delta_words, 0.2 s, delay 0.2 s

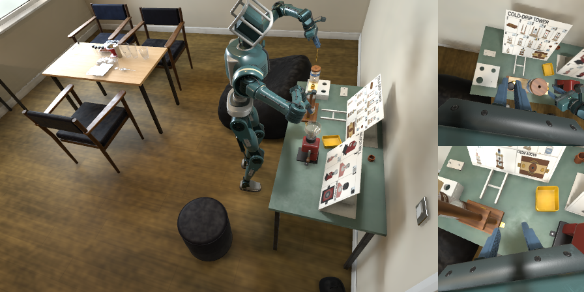R 417 1282 1324, 48 87 12, 24 0 -97, 45. L 498 998 1599, 46 87 -18, -36 0 -93, 15. Base. Camera 2224, -10 76 64, 99 13 0

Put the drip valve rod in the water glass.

R right 0 L left 12 up 47 near 49 cw 1 close 14
